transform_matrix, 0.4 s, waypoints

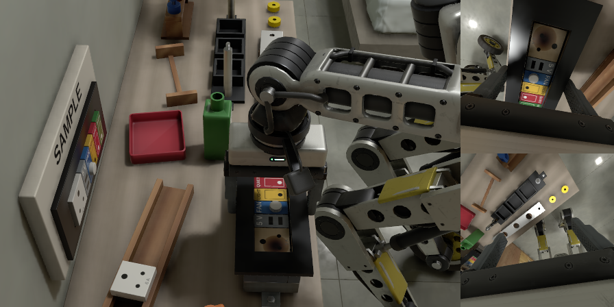R 396 78 264, 0 0 -100, 0 -100 0, 110. L 174 489 61, 0 0 -100, 89 45 0, 92. Base. Camera -1 932 627, 33 -62 -71, -88 -48 1
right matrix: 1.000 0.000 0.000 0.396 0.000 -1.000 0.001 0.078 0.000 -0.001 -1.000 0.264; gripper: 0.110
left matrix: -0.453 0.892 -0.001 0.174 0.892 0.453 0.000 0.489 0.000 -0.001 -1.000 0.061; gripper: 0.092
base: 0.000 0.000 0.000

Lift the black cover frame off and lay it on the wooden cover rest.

right matrix: 1.000 0.000 0.000 0.396 0.000 -1.000 0.001 0.078 0.000 -0.001 -1.000 0.265
left matrix: -0.454 0.891 -0.001 0.190 0.891 0.454 -0.001 0.477 -0.001 -0.001 -1.000 0.127; gripper: 0.082
